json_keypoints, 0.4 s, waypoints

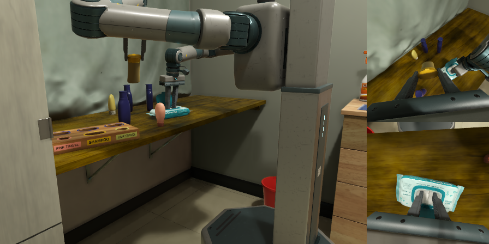R 529 9 795, 13 -3 -99, 19 98 0, 31. L 586 190 1047, 46 -33 -82, -58 -81 0, 63. Base. Camera -358 1064 1025, 59 -78 -22, -80 -61 -1
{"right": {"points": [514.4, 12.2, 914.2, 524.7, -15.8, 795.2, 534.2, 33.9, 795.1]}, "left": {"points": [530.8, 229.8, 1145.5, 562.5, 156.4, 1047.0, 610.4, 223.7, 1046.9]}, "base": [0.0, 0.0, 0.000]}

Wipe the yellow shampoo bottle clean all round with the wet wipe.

{"right": {"points": [514.0, 12.1, 914.3, 527.2, -5.9, 795.4, 532.9, 24.1, 795.4]}, "left": {"points": [530.8, 229.8, 1145.8, 565.7, 160.9, 1047.2, 607.2, 219.2, 1047.2]}}
